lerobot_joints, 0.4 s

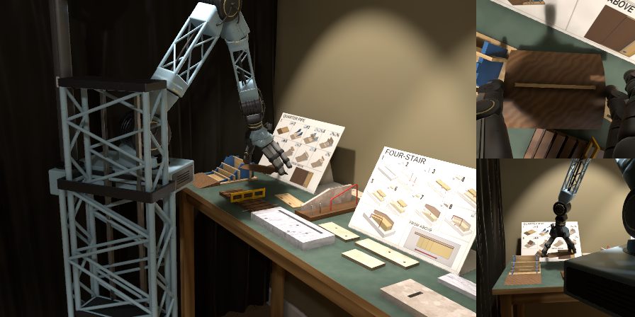R joints 34 31 20 122 -47 16 132, 652 -199 944, 28 -12 -95, -29 -96 4, 152, tips 0 -92 176, 30 107 170, 0 89 179, -30 107 169. Torso joints 536. Camera -1328 -897 1505, 90 37 -25, 38 -92 1
{"j1.pos": 34.4, "j2.pos": 30.6, "j3.pos": 19.8, "j4.pos": 122.0, "j5.pos": -46.8, "j6.pos": 15.9, "j7.pos": 131.5, "grip.pos": 100, "thumb_x.pos": 0.0, "thumb_y.pos": -92.1, "thumb_z.pos": 176.0, "index_x.pos": 30.3, "index_y.pos": 106.8, "index_z.pos": 170.0, "middle_x.pos": 0.0, "middle_y.pos": 89.4, "middle_z.pos": 178.5, "ring_x.pos": -30.3, "ring_y.pos": 107.2, "ring_z.pos": 169.5, "t1.pos": 535.8}

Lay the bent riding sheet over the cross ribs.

{"j1.pos": 46.1, "j2.pos": 31.8, "j3.pos": 33.2, "j4.pos": 116.3, "j5.pos": -32.9, "j6.pos": 32.0, "j7.pos": 106.7, "grip.pos": 94, "thumb_x.pos": 0.0, "thumb_y.pos": -88.3, "thumb_z.pos": 177.6, "index_x.pos": 30.3, "index_y.pos": 107.2, "index_z.pos": 169.7, "middle_x.pos": 0.0, "middle_y.pos": 83.7, "middle_z.pos": 180.7, "ring_x.pos": -30.3, "ring_y.pos": 107.5, "ring_z.pos": 169.3, "t1.pos": 535.1}
